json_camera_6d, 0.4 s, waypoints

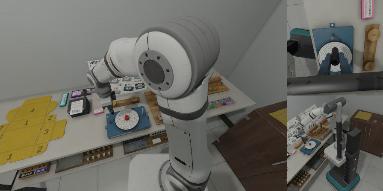R -184 72 621, 1 67 74, -27 -71 65, 19. Base. Camera 1544, 0 -68 -74
{"arm": {"position": [-0.184, 0.072, 0.621], "rotation": [-0.963, 0.205, -0.176, -0.270, -0.712, 0.648], "gripper": 0.019}, "base": [0.000, 0.000, 0.000]}

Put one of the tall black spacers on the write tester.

{"arm": {"position": [-0.196, 0.077, 0.613], "rotation": [-0.964, 0.198, -0.176, -0.264, -0.707, 0.656], "gripper": 0.012}, "base": [0.000, 0.000, 0.000]}
